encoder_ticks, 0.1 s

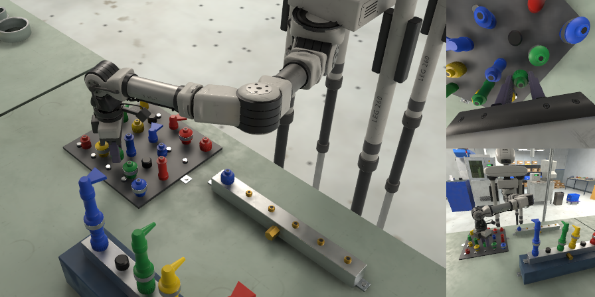R joints -22 101 93 96 80 87 -30, 721 -232 41, 1 1 -100, 68 73 1, 30. Torso joints 593. Base. Camera 1262 645 966, -54 -51 -67, -69 73 0
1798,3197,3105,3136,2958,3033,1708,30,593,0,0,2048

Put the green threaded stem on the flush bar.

1771,3233,3071,3148,2918,3060,1654,0,593,0,0,2048
